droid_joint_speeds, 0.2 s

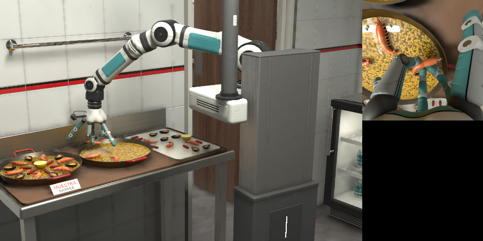R joints -38 71 58 4 49 80, 602 440 69, -1 7 -100, 71 -70 -5, 16, tips 0 -17 147, 106 -34 135, 11 16 146, -6 10 146, -108 -35 134. Torso joints 889. Base. Camera -1373 1090 705, 85 -46 -26, -48 -88 0

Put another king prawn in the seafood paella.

[0.01, 0.19, -0.19, 0.02, 0.03, -0.46, 0.99, 0.000, 0.000, 0.000, 0.000, 0.000, 0.000, 0.000, 0.000, 0.000, 0.000, 0.000, 0.000, 0.000, 0.000, 0.000, 0.000, 0.000, 0.000, 0.00]
